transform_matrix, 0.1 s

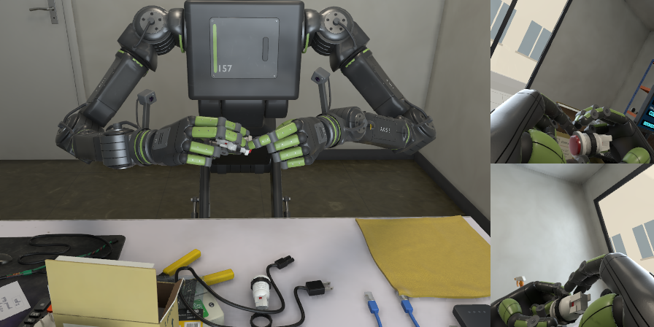R 497 -23 236, -1 97 -22, 74 15 65, 42, tips 15 18 125, 24 75 125, 7 75 125, -10 40 66, -22 40 57. L 495 1 233, 15 -96 -24, -92 -5 -38, 14, tips 16 -27 124, 16 -68 125, 7 -45 63, -10 -43 56, -22 -42 51. Camera 1144 -31 499, -91 3 -42, 3 100 1
right matrix: -0.671 0.741 -0.005 0.497 0.162 0.154 0.975 -0.023 0.723 0.653 -0.224 0.236; gripper: 0.042; thumb: 0.015 0.018 0.125; index: 0.024 0.075 0.125; middle: 0.007 0.075 0.125; ring: -0.010 0.040 0.066; little: -0.022 0.040 0.057
left matrix: -0.355 -0.922 0.152 0.495 -0.276 -0.052 -0.960 0.001 0.893 -0.383 -0.236 0.233; gripper: 0.014; thumb: 0.016 -0.027 0.124; index: 0.016 -0.068 0.125; middle: 0.007 -0.045 0.063; ring: -0.010 -0.043 0.056; little: -0.022 -0.042 0.051

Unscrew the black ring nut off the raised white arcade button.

right matrix: -0.622 0.783 -0.003 0.496 0.174 0.141 0.975 -0.025 0.764 0.605 -0.224 0.236; little: -0.021 0.040 0.059
left matrix: -0.411 -0.893 0.185 0.495 -0.281 -0.069 -0.957 0.001 0.867 -0.445 -0.222 0.231; gripper: 0.000; thumb: 0.020 -0.052 0.115; index: 0.019 -0.045 0.117; middle: 0.007 -0.044 0.064; little: -0.021 -0.042 0.051
